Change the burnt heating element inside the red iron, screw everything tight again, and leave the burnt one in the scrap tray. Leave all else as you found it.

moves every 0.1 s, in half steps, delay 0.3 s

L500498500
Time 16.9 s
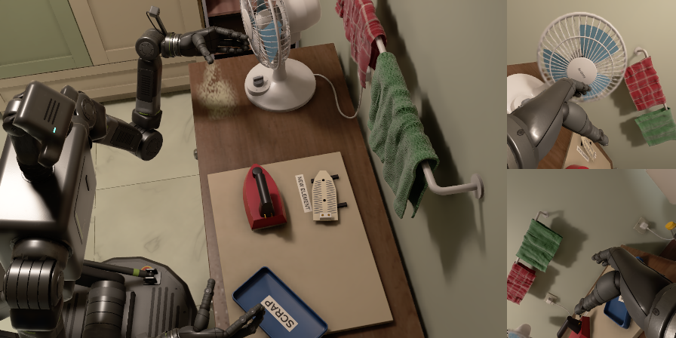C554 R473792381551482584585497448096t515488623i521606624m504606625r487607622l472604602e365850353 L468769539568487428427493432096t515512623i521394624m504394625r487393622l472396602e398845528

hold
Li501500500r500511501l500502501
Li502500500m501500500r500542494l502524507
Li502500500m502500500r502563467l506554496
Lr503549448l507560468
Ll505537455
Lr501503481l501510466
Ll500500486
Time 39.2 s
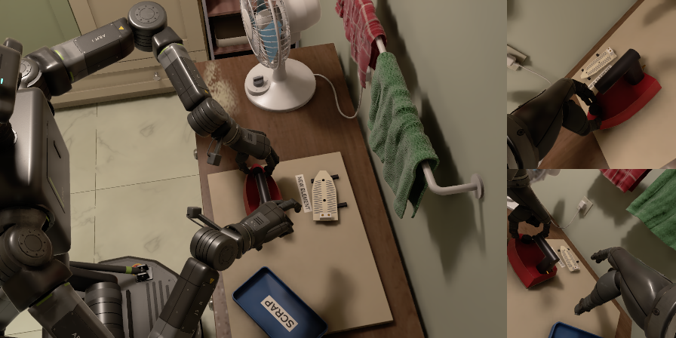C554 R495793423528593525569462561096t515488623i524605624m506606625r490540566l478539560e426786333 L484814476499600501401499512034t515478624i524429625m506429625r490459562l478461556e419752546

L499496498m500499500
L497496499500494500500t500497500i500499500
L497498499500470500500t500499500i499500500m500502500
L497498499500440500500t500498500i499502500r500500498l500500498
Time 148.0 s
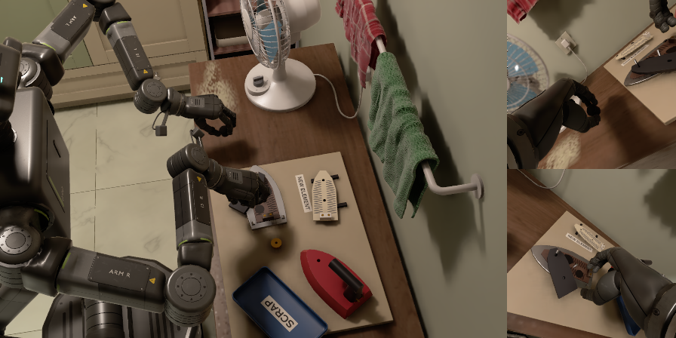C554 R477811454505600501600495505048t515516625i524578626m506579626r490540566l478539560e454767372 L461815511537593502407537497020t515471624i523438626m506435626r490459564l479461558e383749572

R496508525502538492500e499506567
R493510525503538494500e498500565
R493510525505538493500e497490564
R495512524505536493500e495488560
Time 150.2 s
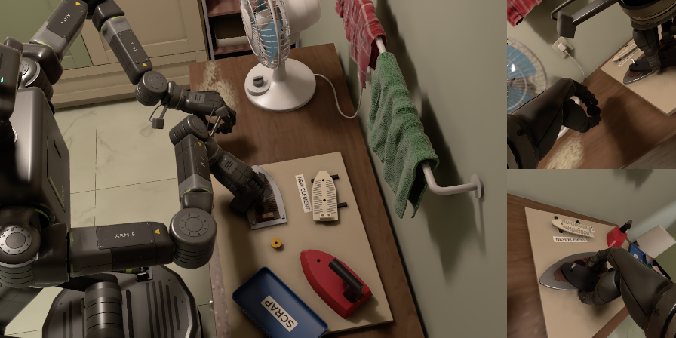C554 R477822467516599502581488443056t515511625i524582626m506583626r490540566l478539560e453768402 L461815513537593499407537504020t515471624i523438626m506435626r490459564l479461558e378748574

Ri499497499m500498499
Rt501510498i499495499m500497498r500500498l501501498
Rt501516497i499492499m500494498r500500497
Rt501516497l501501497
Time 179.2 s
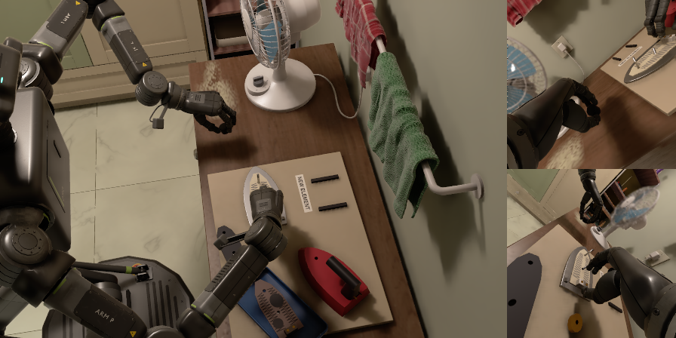C554 R488817447512594532489469595040t515519625i524574625m506574626r490540566l478540559e439786350 L461815513537593499407537504020t515471624i523438626m506435626r490459564l479461558e378748574

R460498470493560516500
R461502471493560516500
R463506470492560514500
R465506469490560515500
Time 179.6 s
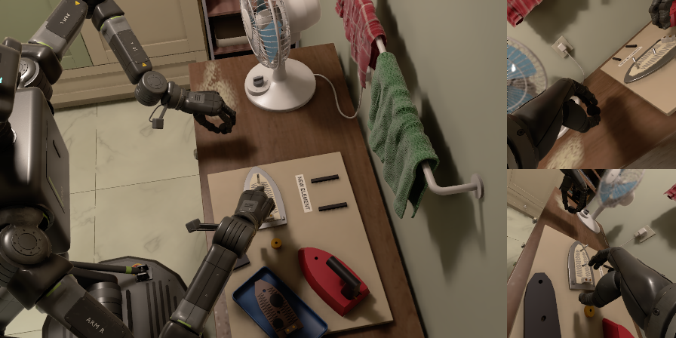C554 R481813441513597521527476593062t515508625i524585625m506586625r490540566l478540559e434782340 L461815513537593499407537504020t515471624i523438626m506435626r490459564l479461558e378748573

R465510469490560515500
R465514471492560514500
R470518475492556514500
R475522480493548513500
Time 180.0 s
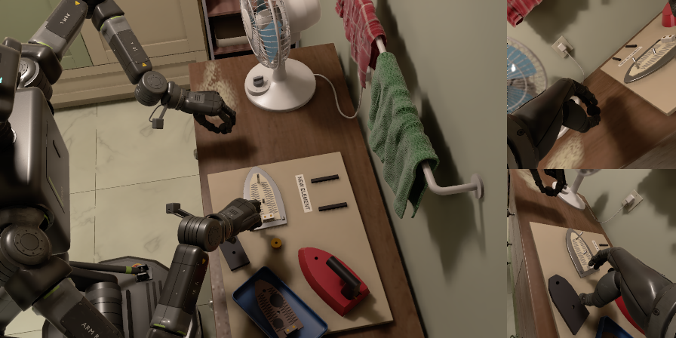C554 R474815435510599511564485576062t515508625i524585625m506586625r490540566l478540559e430785337 L461815513537593499407537504020t515471624i523438626m506435626r490459564l479461558e378748573

R484516488495530507500
R493508495497512504500
R499500498
R499500498498500501500
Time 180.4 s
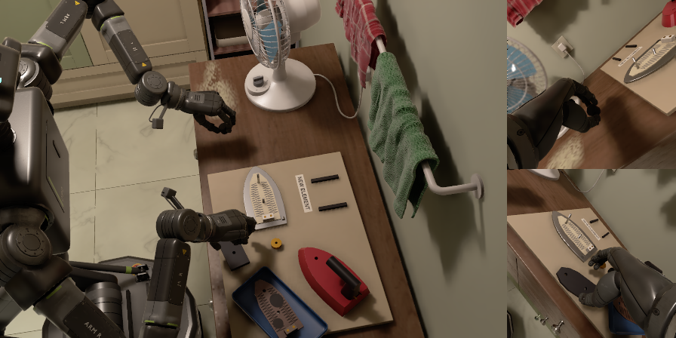C554 R468818430504600503588496547062t515508625i524585625m506586625r490540566l478540559e430790341 L461815513537593499407537504020t515471624i523438626m506435626r490459564l479461558e378748573

hold
R500498500
hold
hold
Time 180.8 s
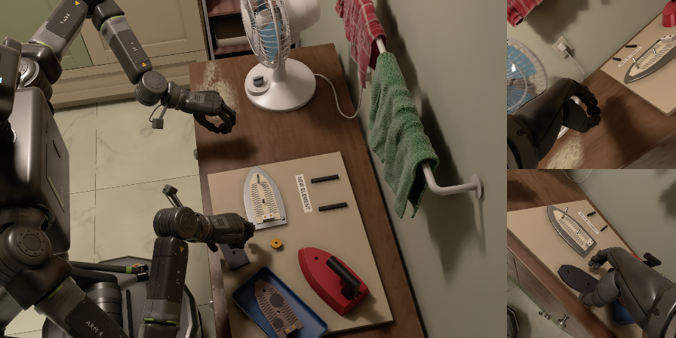C554 R467819429502600501591498542062t515508625i524585625m506586625r490540566l478540559e430791342 L461815513537593499407537504020t515471624i523438626m506435626r490459564l479461558e378748573

hold
hold
R500510500
R500522500
R500526500
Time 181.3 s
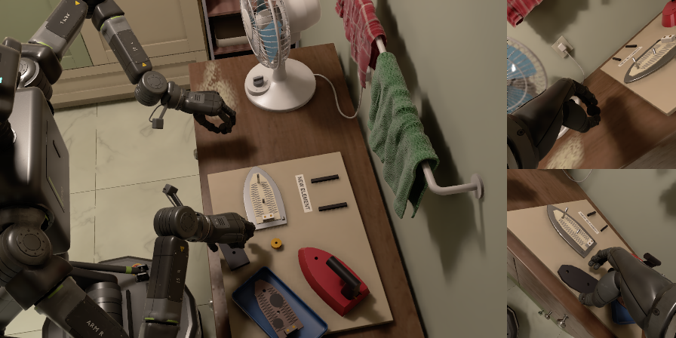C554 R467819429502600501591498542062t515508625i524585625m506586625r490540566l478540559e430791342 L461815513537593499407537504020t515471624i523438626m506435626r490459564l479461558e378748573

R499524498t500503500i500497500m500497500
R499520498t500506500i500495500m500495500
R499518498i500495500m500495500
Rt500504500i500495500m500495500
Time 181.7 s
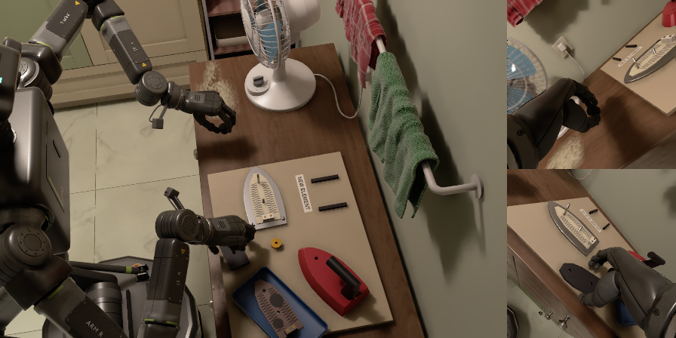C554 R467823429502600501591498542062t515508625i524585625m506586625r490540566l478540559e429792342 L461815513537593499407537504020t515471624i523438626m506435626r490459564l479461558e378748573

Rt500504500i500495500m500495500
Ri500495500m500495500
Rt500504500i500501500m500498500
Ri500499500
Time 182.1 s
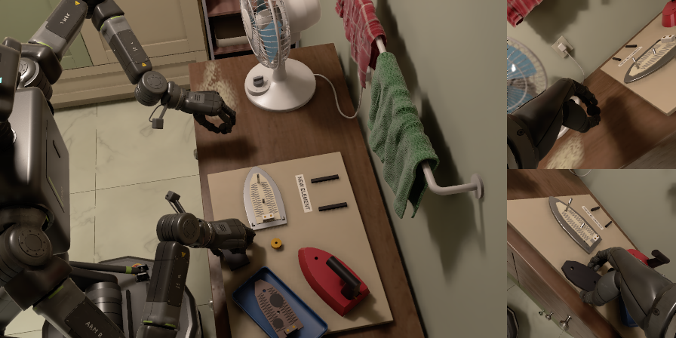C554 R467826429502600501591498542050t515514625i524579625m506580626r490540566l478540559e427794342 L461815513537593499407537504020t515471624i523438626m506435626r490459564l479461558e378748573

Rt501509499i500497500m500497499r500500498l501500498
Rt501514498i499493499m500494498r500500497
Rr500500497l501500497
Rt501515497i499493499m500492498r500500497
R503490501m500493499r500500497l501500498
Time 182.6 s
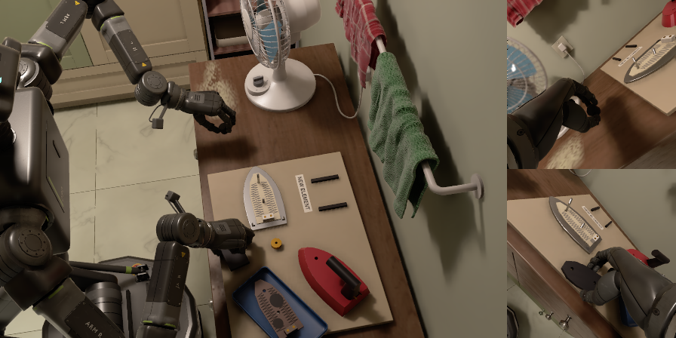C554 R467826429502600501591498542047t515515625i524577625m506577625r490540565l479540558e427794342 L461815513537593499407537504020t515471624i523438626m506435626r490459564l479461558e378748573

R504474503500502500500r500500497l500500498
R511456515502504499500r500500497l500500498
R517444534502508499500
R530440557500512500500r500501497l500501498
